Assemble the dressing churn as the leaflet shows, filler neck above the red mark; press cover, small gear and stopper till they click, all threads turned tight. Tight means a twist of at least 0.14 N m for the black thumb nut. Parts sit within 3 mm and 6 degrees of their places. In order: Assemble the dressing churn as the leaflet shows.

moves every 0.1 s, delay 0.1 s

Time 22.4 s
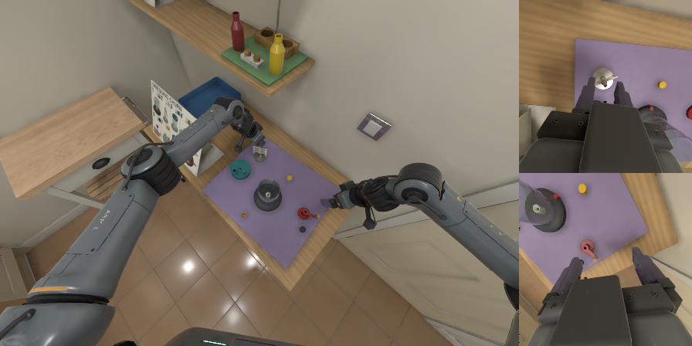C564 R570660301487595528590500543094e630594230 L501672374529592528568500427037e437593297

L503514503
L502508502
hold
hold
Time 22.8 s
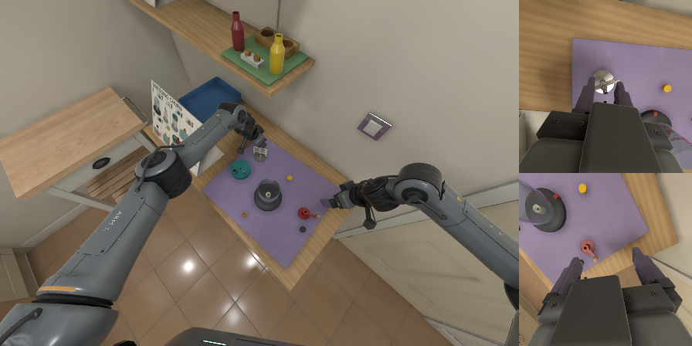C564 R570660301487595528590500544094e630594230 L502677375529592528568500427037e444595296

L500499501500500499463
hold
L499500500
hold
hold
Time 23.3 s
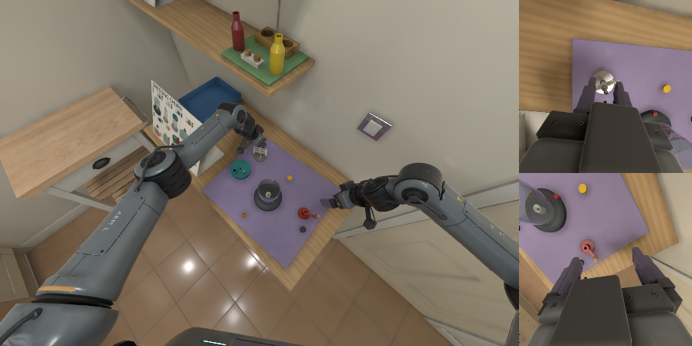C564 R570660301487595528590500544094e630594230 L502677375530591528568500427027e443595296

hold
hold
hold
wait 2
L500490500
